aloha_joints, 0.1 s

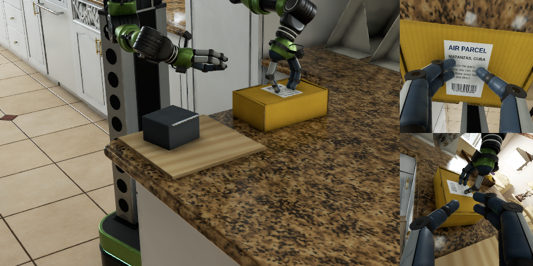R joints 29 -7 109 58 -113 -25, 490 -200 1095, 70 68 -21, 63 -46 62, 22, tips 0 -20 145, 12 19 146, -12 19 147. L joints -23 39 56 37 -88 96, 637 -77 1025, 6 2 -100, -28 -96 -4, 34, tips 0 25 145, 12 -26 147, -12 -28 148. Torso joints 787. Base. Camera 1658 -1563 1651, -62 67 -40, 74 67 -2
[-0.396, 0.675, 0.982, 0.649, -1.529, 1.680, 0.27, 0.000, 0.025, 0.145, 0.012, -0.026, 0.147, -0.012, -0.028, 0.148, 0.502, -0.115, 1.896, 1.009, -1.970, -0.436, 0.17, 0.000, -0.020, 0.145, 0.012, 0.019, 0.146, -0.012, 0.019, 0.147, 0.787, 0.000, 0.000, 0.000]

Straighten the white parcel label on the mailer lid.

[-0.403, 0.568, 1.147, 0.645, -1.580, 1.725, 0.29, 0.000, 0.028, 0.146, 0.012, -0.026, 0.146, -0.012, -0.026, 0.147, 0.502, -0.113, 1.894, 1.009, -1.970, -0.435, 0.17, 0.000, -0.020, 0.145, 0.012, 0.019, 0.146, -0.012, 0.019, 0.147, 0.787, 0.000, 0.000, 0.000]
